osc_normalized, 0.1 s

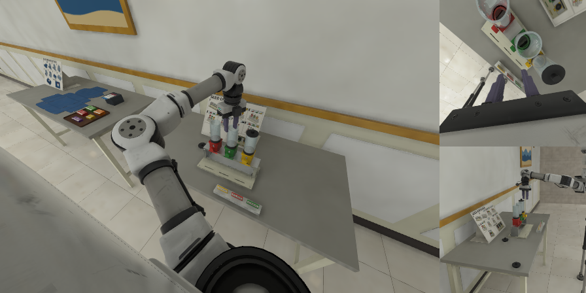R 734 238 337, -1 -1 -100, 85 -52 0, 36. Base. Head 27 44. Camera 243 38 722, 64 33 -69, 46 -89 0

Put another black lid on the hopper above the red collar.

[-0.050, 0.091, -0.085, 0.000, 0.000, 0.000, 0.34, 0.000, 0.000, 0.000, 0.000, 0.000]
